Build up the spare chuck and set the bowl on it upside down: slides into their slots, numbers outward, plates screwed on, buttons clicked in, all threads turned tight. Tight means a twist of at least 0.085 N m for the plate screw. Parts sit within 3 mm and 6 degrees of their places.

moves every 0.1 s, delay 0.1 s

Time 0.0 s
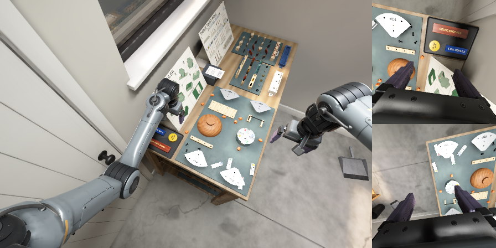C562 R597655310500600500411500546094e602561240 L485687358500600500411500545094e451640275 E527562

hold
B500499501
B501496504
B503491508
B505486512
B506482516
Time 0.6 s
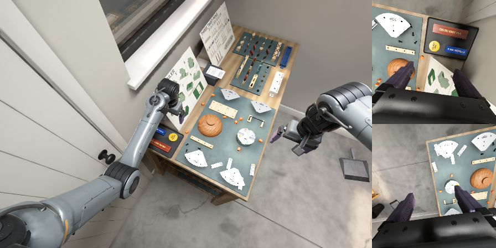C562 R593655308500600500411500546094e598561239 L481686357500600500411500546094e447640274 E527562

B507478520
B509474523
B510470527
B512466531
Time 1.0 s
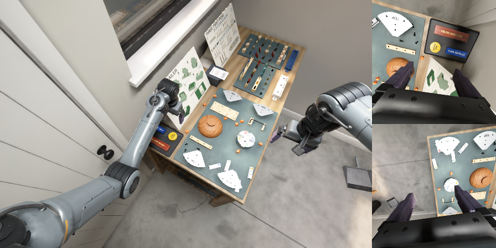C562 R598657319500600500410500544094e606563251 L485688365500600500410500544094e454642280 E527562

B513462534
B515458537
B516455540
B517452544
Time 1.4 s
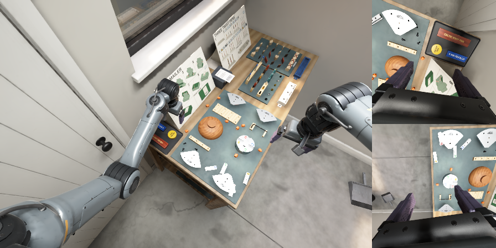C562 R596655313500600500410500543094e605561245 L482686358500600500410500543094e452640273 E527562

B518448546
B520445549
B521443551
B522441554
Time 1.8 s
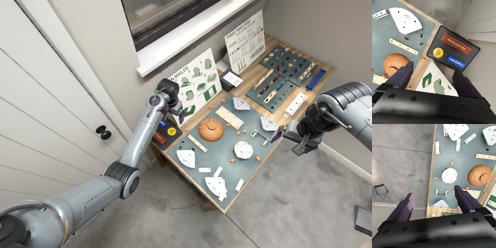C562 R602656315500600500409500543094e612563248 L488688359500600500409500542094e460642274 E527562

B522439555
B523437557
B524435559
B525434560
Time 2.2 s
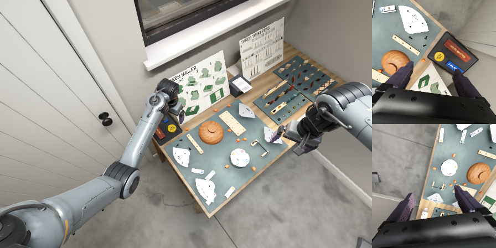C562 R595655317500600500409500542094e606561250 L480686360500600500409500541094e453640274 E527562

B526433561
B526432562
B526431563
B526431563
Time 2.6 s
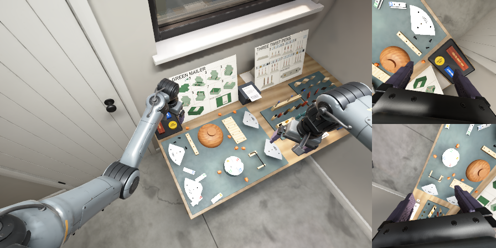C562 R597657312500600500409500542094e607563246 L483688357500600500409500542094e455642271 E527562

B526431563
B526431562
B526431562
B525432561
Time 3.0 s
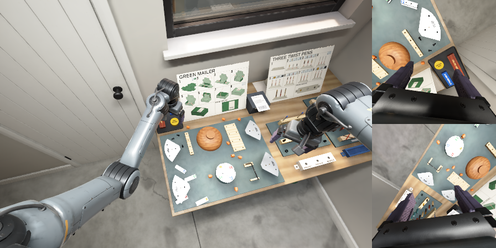C561 R598654316500600500409500541094e610560250 L483685359500600500409500541094e457639272 E527562

B525433561
B524435560
B524436558
B523438556
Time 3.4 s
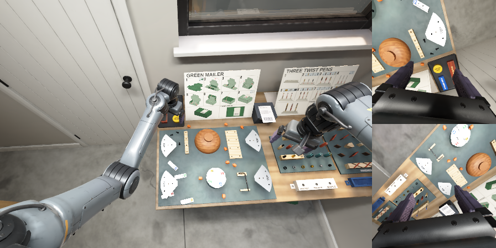C562 R598657312500600500409500542094e609563245 L484688356500600500409500542094e456642270 E527562

B522439555
B521442553
B521444550
B519447547
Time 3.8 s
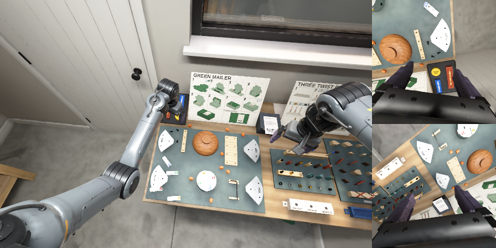C562 R597656314500600500409500542094e607562247 L483687358500600500409500542094e454641273 E527562

B518450545
B517454542
B515457539
B514460536
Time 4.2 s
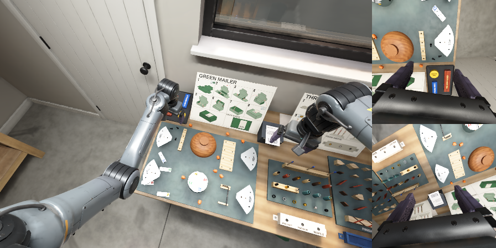C562 R596653309500600500410500544094e604559241 L483684355500600500410500543094e452638270 E527562

B513464533
B511468529
B509471525
B508475522
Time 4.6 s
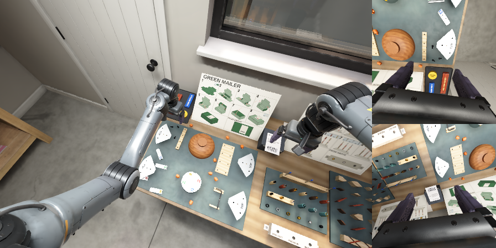C562 R599656310500600500410500544094e606562241 L486687357500600500410500544094e454641272 E527562

B507480518
B505485514
B503489510
B502493507
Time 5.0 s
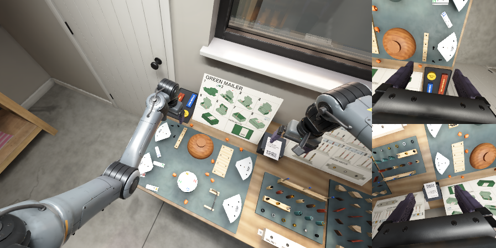C562 R597657316500600500411500545094e603563247 L484688363500600500410500544094e452642279 E527562

hold
hold
hold
hold
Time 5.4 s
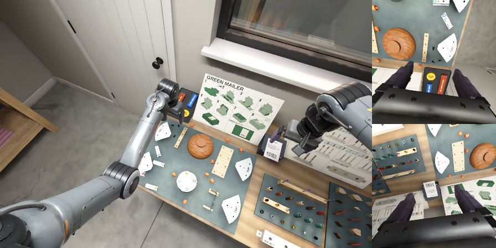C563 R597654311500600500411500546094e602560241 L485686360500600500411500546094e451639276 E527562

hold
hold
L497500502501500501500
L493500505503501502500
L488499508505501503500
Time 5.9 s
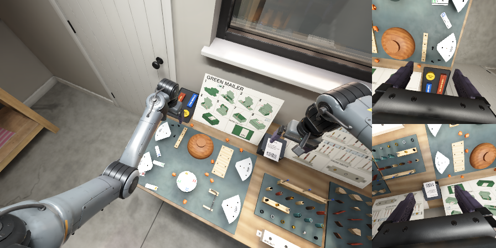C563 R597654311500600500411500546094e602560241 L483685361498600502411498546094e449640277 E527562

L484498510507501504500
L481498513510502505500
L478498515511504507500
L476497515512505508500
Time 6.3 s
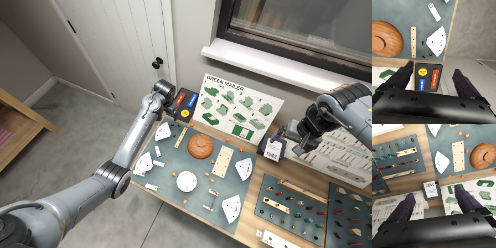C563 R597654310500600500411500546094e602560241 L475685366491598516414484548094e440641277 E527562

L476496514514507508500
L477497511514509509500
L479498509514511509500
L481499505513513509500
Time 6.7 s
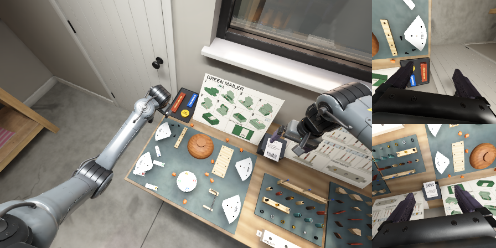C563 R597654311500600500411500546094e602560241 L465683371481591538424462553094e423640277 E527562

L483503498512516510500
L486507491511518510500e452489495
L488512483509519509500e452485494
L490518474506521509500
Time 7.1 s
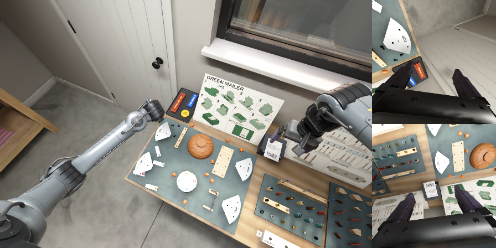C563 R597654310500600500411500546094e602560241 L459686367481580557447443562094e402635275 E527562

L488522465503523508500
L486527455499523507500e454472495
L482531445496523507500e457468497
L477532439494522506500e460465497
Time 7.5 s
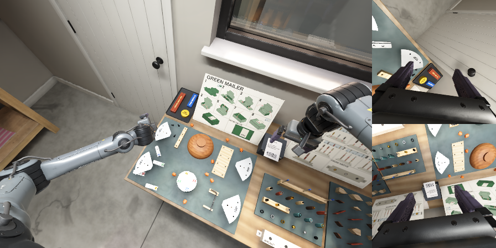C563 R597654311500600500411500546094e602560241 L452697349493578562478438575094e382623274 E527562

L472532430491521506500e464463497
L466528425488519505500e468460498
L461524422486517504500e472459499
L457518421485515504500e476459500
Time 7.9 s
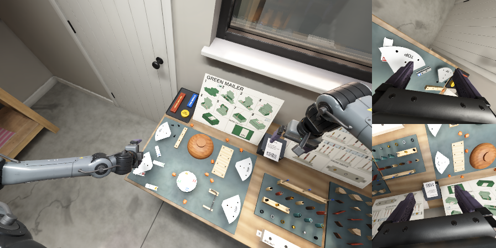C563 R597654311500600500411500546094e602560241 L438710316503587549507451587094e367605273 E527562

L455511421484513504500e481459502
L455504425483510504500e485460503
L456499430484507503500e488463503
L458494435485506503500
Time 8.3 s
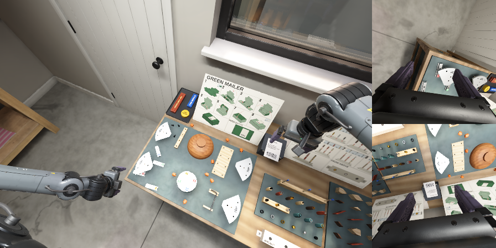C563 R597654311500600500411500546094e602561241 L418713282504597526524474594094e360588273 E527562

L462489442486504503500
L467487450488503503500
L472487458489502502500
L478488466491501502500
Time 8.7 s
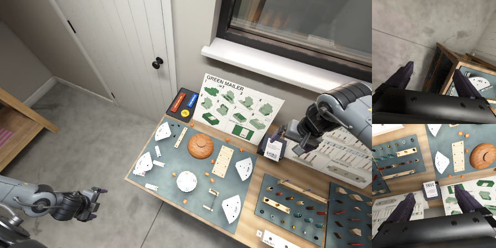C563 R597654310500600500411500546094e602560241 L403707259502600507529493595094e358575275 E527562

L484490476494501502500
L490494484496500501500
L494497492
L499499497499500500500
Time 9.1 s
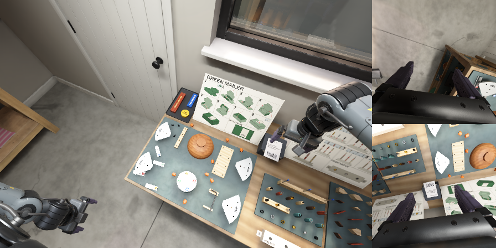C563 R597654311500600500411500546094e602560241 L398704252500600500529500596094e358571276 E527562

hold
L500500501
L500500501
hold
hold
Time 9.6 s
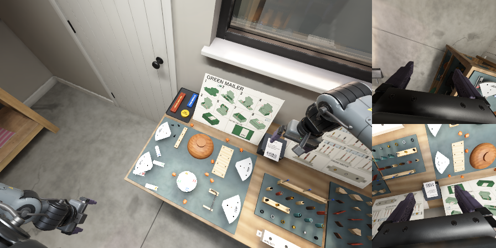C563 R597654311500600500411500546094e602560241 L398704252500600500530500595094e358571276 E527562

R499501499
R498505497500498501500
R496511494499496502500
R493517490499495503500
R490523487499493504500e508518493
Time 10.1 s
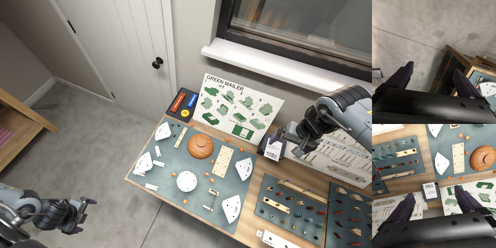C563 R595657309498600499409499543094e603563240 L398704252500600500530500595094e358571276 E527562

R489527483499492505500e510524490
R487531479500490506500e513527486
R485533476500489506500e512527483
R483536471500488507500e512531481
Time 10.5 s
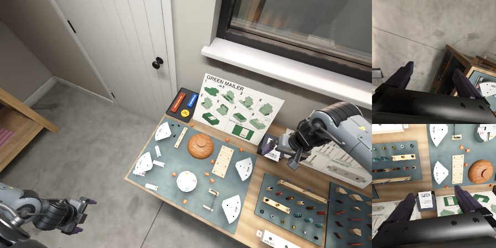C563 R590670301490600498405492530094e608574234 L398704252500600500530500595094e358571276 E527562

R481536469502487508500e514532474
R482536466503486508500e513534472
R483534463503486507500e512533467
R484532461504486506500e511532464
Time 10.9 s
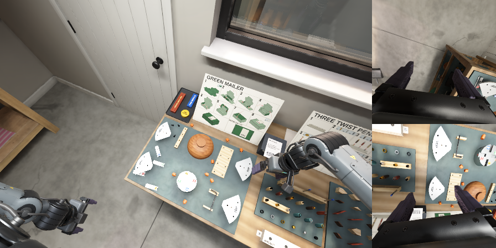C563 R582686287480598497402480510094e613589222 L398704252500600500530500595094e358571276 E527562

R486530458504487505500e509531460
R489526458505487505500e508528457
R492523457506487504500e507524454
R495520455506487501500e505520452
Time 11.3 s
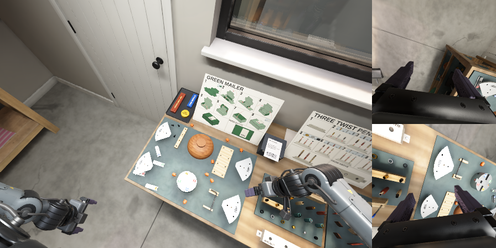C563 R577698268473596499404473488094e617601203 L398704252500600500530500595094e358571276 E527562

R498517455506487500500e504515451
R501513455506487499500e503510452
R505509455505487497500e502505452
R508506456505487495500e500500455
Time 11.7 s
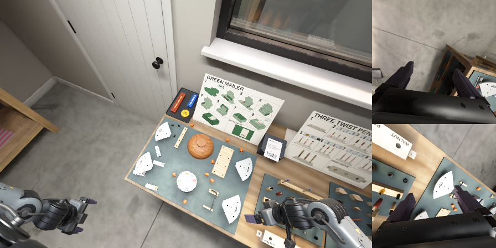C563 R576705248474597502409476467094e618606182 L398704252500600500530500595094e358571276 E527562

R509503457504487494500e500496457
R510500458503486494500e500493461
R511497462502486494500e500490465
R512495465502487493500e499487470
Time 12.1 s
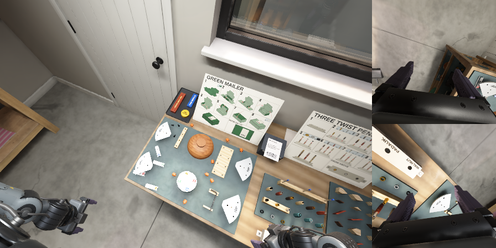C563 R581706229482598503416486447094e618603165 L398704252500600500530500595094e358571276 E527562

R511494467501487493500e500485473
R510493471500487493500e500486478
R509493475500488494500e500486482
R508493479500490495500e500486485
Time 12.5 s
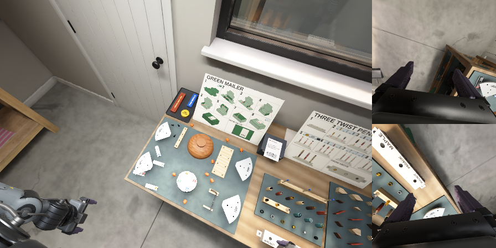C563 R585703216492600502428496431094e618596154 L398704252500600500530500595094e358571276 E527562

R507493482499491495500e501488488
R506493486499492496500e500491491
R504495489499494497500
R503497493500496498500
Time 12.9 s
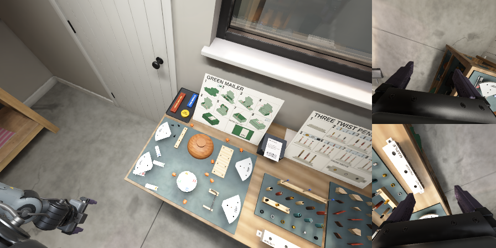C563 R588700208499600500437499422094e619591150 L398704252500600500530500595094e358571276 E527562

R501498497500498499500
hold
hold
hold
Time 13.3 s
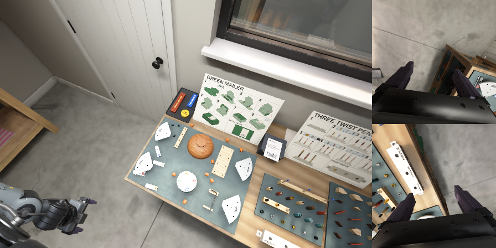C563 R589699207500600500439500420094e619590150 L398704252500600500530500595094e358571276 E527562

hold
B504500500
B515500501
B530500503
B543500504
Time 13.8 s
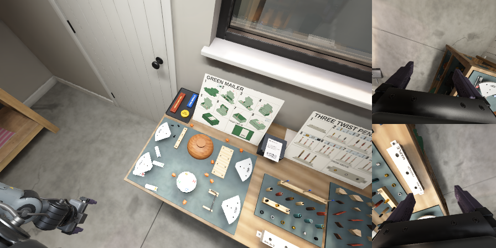C563 R590699209500600500439500420094e621590155 L399704254500600500530500596094e361571280 E527562

B552500505
B557500505
B559500506
B556500505
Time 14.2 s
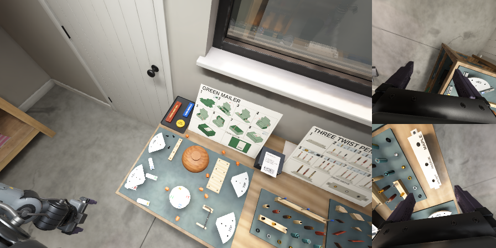C562 R590701214500600500440500420094e622593160 L399706257500600500529500596094e361573283 E527562

B549500504
B539500504
B525500503
B510500501
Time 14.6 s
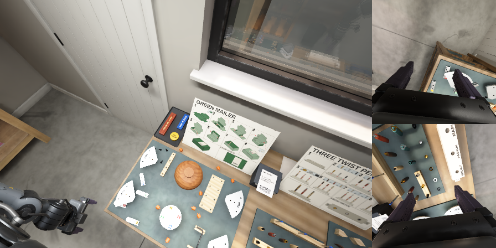C562 R594702214500600500440500420094e625594158 L403707258500600500529500596094e363574282 E527562

hold
hold
hold
hold
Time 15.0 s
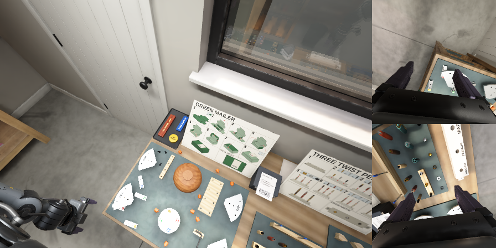C562 R583696207500600500439500421094e613588150 L393701252500600500530500595094e353569277 E527562

hold
E493502
E471507
E440515
E415521
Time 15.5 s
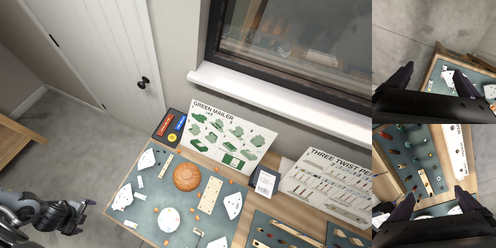C562 R584696209500600500440500420094e614588152 L393701251500600500528500596094e352568274 E524563

E407523
E422519
E452512
hold
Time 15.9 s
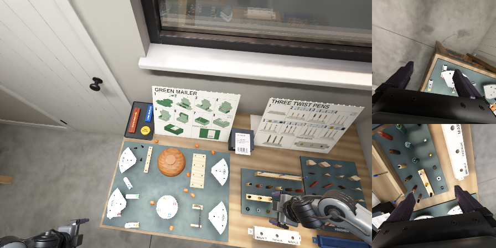C567 R594702240500600500471500404094e642594197 L400707214500600500494500600094e354574223 E503568

hold
hold
hold
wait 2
L506501503500500500460
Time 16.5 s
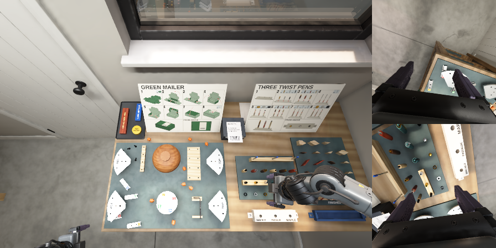C569 R586699249500600500483500402094e639591212 L396704201500600500482500598094e350572204 E500569

L513503508500500500460
L526505515500501500460
L537507521
L546509526500501500460
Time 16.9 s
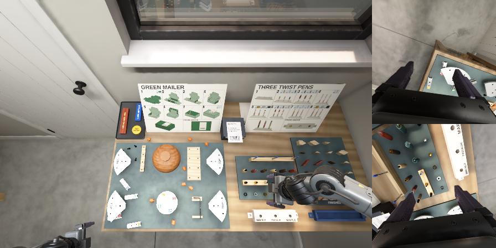C569 R586700249500600500483500402094e639591212 L404706206500600500483500599083e351581202 E500569

L550510528500502500460
L552510530500502500461
L553510530
L553510530500502500500
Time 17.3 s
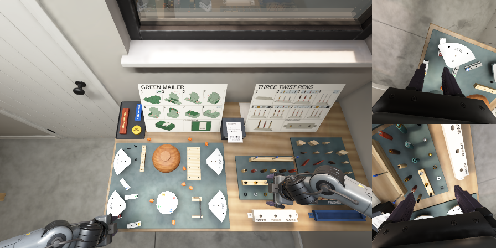C569 R586699249500600500483500402094e639591212 L426710218500600500485500599026e359606202 E500569

L553510530
L552510530499502500500
L552510529
L552510529500502501500
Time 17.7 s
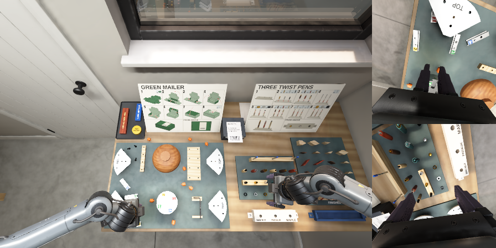C569 R586699249500600500483500402094e639591212 L450715232500600500488500599023e380632209 E500569

L553510529500502501500e560538525
L553510529500502500500
L552510529500502500500
L550509527
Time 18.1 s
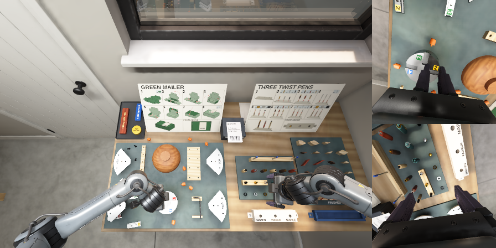C569 R586699249500600500483500402094e639591212 L473719245500600500490500600023e405645220 E500569

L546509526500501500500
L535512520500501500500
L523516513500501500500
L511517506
